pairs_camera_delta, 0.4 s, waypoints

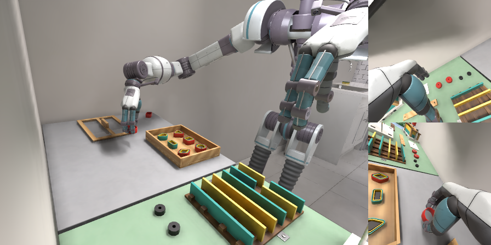R -221 19 861, -8 94 34, -8 33 -94, 37, tips 21 29 153, 33 86 154, 9 87 154. L 221 -24 357, -7 94 34, 78 -16 61, 119, tips 22 14 152, 30 -130 154, 6 -130 154. Base. Camera 416, 7 -94 -34

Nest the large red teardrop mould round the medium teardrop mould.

R: position x=+66 y=-6 z=+34 rotation rx=+2.0 ry=-24.5 rz=-9.8 grip=-14 thumb thumb_x=+0 thumb_y=+8 thumb_z=-1 index index_x=+0 index_y=-3 index_z=+0 middle middle_x=+0 middle_y=-5 middle_z=-1 | L: position x=+0 y=+0 z=+0
